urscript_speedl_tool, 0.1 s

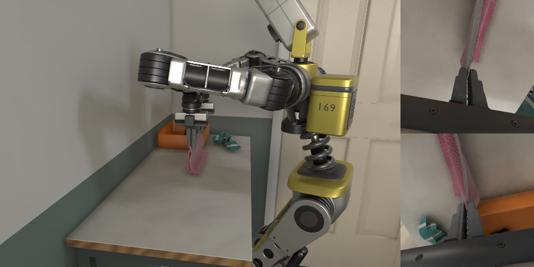R 7 315 1222, 1 100 0, -99 1 16, 4. L -26 315 1003, 1 100 0, 99 -1 -15, 4. Base. Camera 1227, 0 26 96, 100 -2 0

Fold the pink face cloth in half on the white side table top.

speedl(in_tool([0.001, 0.167, 0.156, 0.00, 0.00, 0.00]), a=5) # right
rq_move(255) # right
speedl(in_tool([-0.001, -0.170, 0.157, 0.00, 0.00, 0.00]), a=5) # left
rq_move(247) # left
set_base([0.000, 0.000, 0.00])
